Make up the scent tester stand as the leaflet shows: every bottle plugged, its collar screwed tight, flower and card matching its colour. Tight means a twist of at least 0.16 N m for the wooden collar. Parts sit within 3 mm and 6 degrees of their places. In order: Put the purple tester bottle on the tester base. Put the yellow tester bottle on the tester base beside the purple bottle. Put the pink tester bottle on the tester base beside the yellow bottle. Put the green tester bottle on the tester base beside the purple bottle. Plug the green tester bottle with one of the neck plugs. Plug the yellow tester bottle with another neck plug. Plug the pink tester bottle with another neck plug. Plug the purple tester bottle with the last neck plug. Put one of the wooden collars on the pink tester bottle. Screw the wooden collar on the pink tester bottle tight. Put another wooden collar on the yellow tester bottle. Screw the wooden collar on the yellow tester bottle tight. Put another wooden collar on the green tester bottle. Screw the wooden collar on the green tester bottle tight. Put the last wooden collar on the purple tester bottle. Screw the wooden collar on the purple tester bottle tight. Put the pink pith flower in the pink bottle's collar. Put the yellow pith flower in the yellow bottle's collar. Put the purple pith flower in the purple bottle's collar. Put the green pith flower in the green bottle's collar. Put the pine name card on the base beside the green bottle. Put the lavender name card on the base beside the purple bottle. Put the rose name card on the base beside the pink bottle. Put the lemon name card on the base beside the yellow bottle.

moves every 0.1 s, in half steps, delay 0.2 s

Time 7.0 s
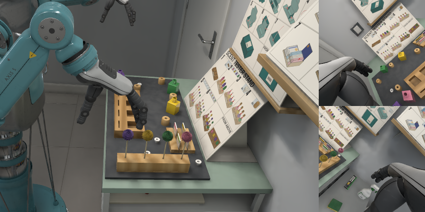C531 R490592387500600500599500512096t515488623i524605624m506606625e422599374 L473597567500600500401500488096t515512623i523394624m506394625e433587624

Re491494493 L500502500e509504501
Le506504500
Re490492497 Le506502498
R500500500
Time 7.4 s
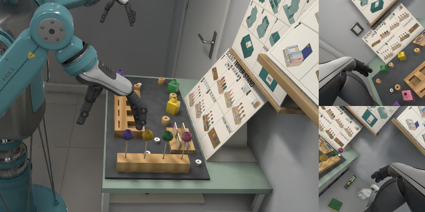C531 R490593387500600500599500512096t515488623i524605624m506606625e421598372 L474597567500600500401500488096t515512623i523394624m506394625e435588624

Re495496498 Le501500502
hold
hold
hold
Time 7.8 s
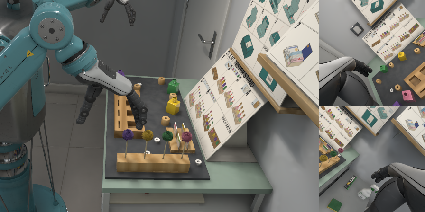C531 R490592387500600500599500512096t515488623i524605624m506606625e419596372 L473597567500600500401500488096t515512623i523394624m506394625e436588624

R500502500
hold
hold
hold
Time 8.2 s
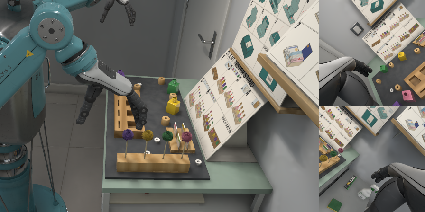C531 R490593387500600500599500512096t515488623i524605624m506606625e419596372 L473597567500600500401500488096t515512623i523394624m506394625e436588624

hold
R501502502
R505508502503502501500
R511518506505502502500
R516528513510504504500
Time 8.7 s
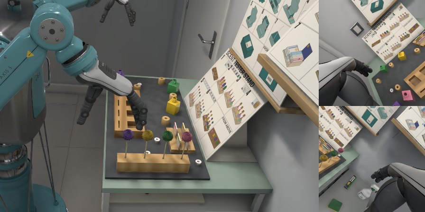C531 R490593387500600500599500512096t515488623i524605624m506606625e419597372 L474597567500600500401500488096t515512623i523394624m506394625e436588624

R524536523513506506500e519528503
R533544534516506507500e536534509
R541546548518504508500e542540513
R546548566518504508500e553538520
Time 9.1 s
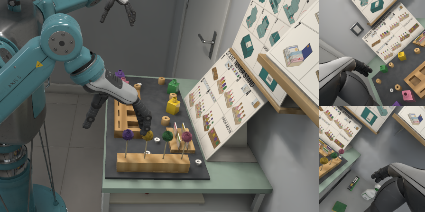C531 R493598390497600507600502509096t515488623i524605624m506606625e421600372 L473597567500600500401500488096t515512623i523394624m506394625e436588624

R550544583516502509500e562536527
R553538602513500510500e572528536
R554528619510498509500e577516543
R548518632505496507500e580508550
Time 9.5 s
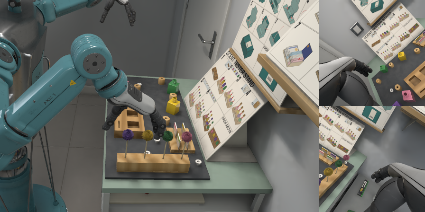C531 R503608404492598520600507507096t515488623i524605624m506606625e433608376 L473597567500600500401500488096t515512623i523394624m506394625e436588624

R542508638501496502500e577496553
R533498642496494500500e575480559
R521490640492494497500e569468561 L500500500
R512486633489494494500e561460562
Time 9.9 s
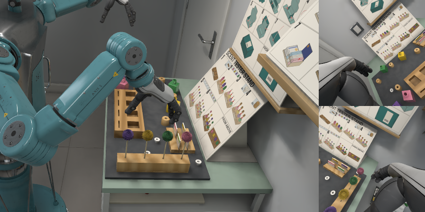C531 R513612431486596523599512509096t515488623i524605624m506606625e450610387 L474597567500600500401500488096t515512623i523394624m506394625e436588624

R507486620486496491500e552454561
R502484607485498489500e542448557
R496484592485498489500e534450553
R493486576487498488500e525456546
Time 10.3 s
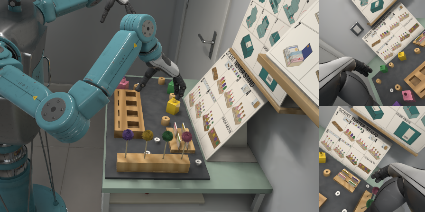C531 R517610459488598514599510512096t515488623i524605624m506606625e464601400 L474597567500600500401500488096t515512623i523394624m506394625e436588624

R495490558489500487500e517462536
R495492541491500488500e512472530
R496494527493500494500e508482520
R499496513497500497500e502486510
